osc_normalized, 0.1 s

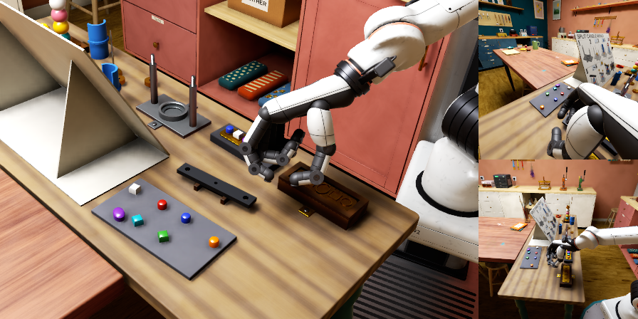R 465 -277 872, 51 11 -85, 22 -98 0, 10, tips 24 44 155, 25 90 157, 9 62 106, -14 57 94, -31 55 85. Camera 1126 -75 1448, -73 -31 -61, -43 90 6

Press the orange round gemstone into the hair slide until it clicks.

[0.021, -0.009, -0.008, 0.000, -0.010, 0.007, 0.85, 0.000, 0.000, 0.000, 0.000, 0.000, 0.000, 0.000, 0.000, 0.000, 0.000, 0.000, 0.000, 0.000, 0.000, 0.000]
